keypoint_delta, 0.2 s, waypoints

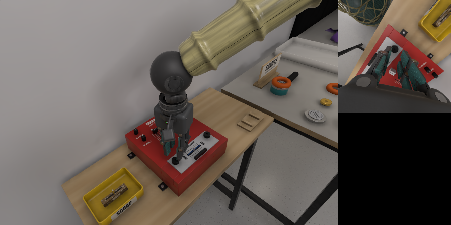R -7 442 365, 0 100 0, -89 0 45, 26. Camera 564, -4 65 76, 100 6 0

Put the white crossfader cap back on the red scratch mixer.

R503501529504500519495500480
